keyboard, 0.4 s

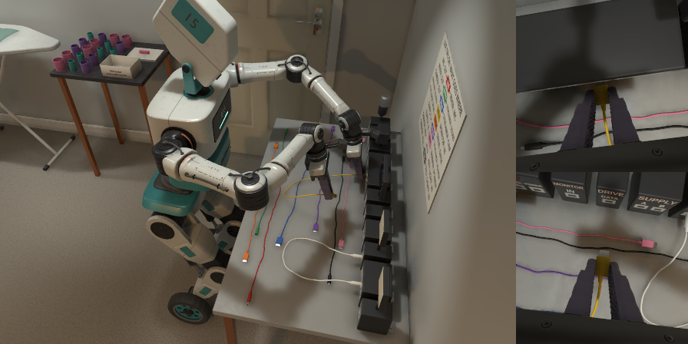R 223 1021 1000, 29 95 -7, -22 0 -98, 19. L 379 1109 1189, 28 96 -6, -22 1 -97, 19. Base. Camera 1159, -1 68 74, 100 2 0

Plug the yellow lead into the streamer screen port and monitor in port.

R> x19 L> d11 s2 l1 x19
